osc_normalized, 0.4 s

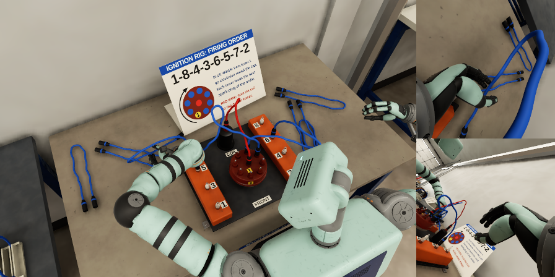R 361 -402 236, 51 71 -48, 24 42 87, 22, tips 12 22 104, 20 57 105, 5 57 105. L 641 278 99, 94 27 -19, 30 -45 84, 29, tips 13 -18 104, 20 -59 106, 5 -60 105. Base. Camera 5 333 1052, 52 -23 -83, -44 -90 -3

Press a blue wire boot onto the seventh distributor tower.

[0.000, 0.000, 0.000, 0.000, 0.000, 0.000, 0.45, 0.000, 0.000, 0.000, 0.000, 0.000, 0.000, 0.000, 0.000, 0.000, -0.002, 0.001, 0.002, 0.000, 0.000, 0.000, 0.54, 0.002, -0.050, -0.004, 0.001, 0.039, -0.003, 0.000, 0.029, -0.004, 0.000, 0.000, 0.000]
